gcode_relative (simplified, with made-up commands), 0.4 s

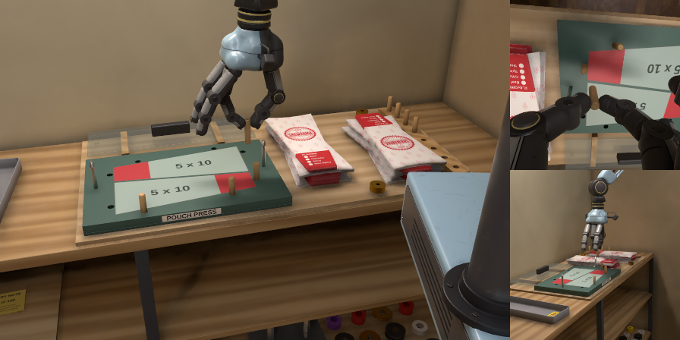R 527 457 160, -3 8 -100, -29 95 8, 7, tips 0 -17 175, 30 94 176, 0 13 177, -30 95 176. Camera -432 396 582, 87 4 -49, 4 -100 -1

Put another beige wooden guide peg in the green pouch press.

G91 G1 X-51.3 Y105.3 Z0.3 A0.0 B0.0 C0.0 S0.0
